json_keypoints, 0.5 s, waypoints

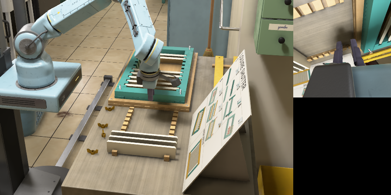R 558 -188 85, 0 21 -98, 1 98 21, 20. Base. Camera 752 -1459 773, -14 87 -47, 99 16 0
{"arm": {"points": [557.8, -213.2, 202.7, 558.1, -207.4, 81.2, 558.3, -168.5, 89.6]}, "base": [0.0, 0.0, 0.000]}

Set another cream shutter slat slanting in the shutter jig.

{"arm": {"points": [565.0, -358.0, 195.6, 564.9, -377.9, 75.7, 565.1, -338.2, 75.6]}, "base": [0.0, 0.1, 0.000]}
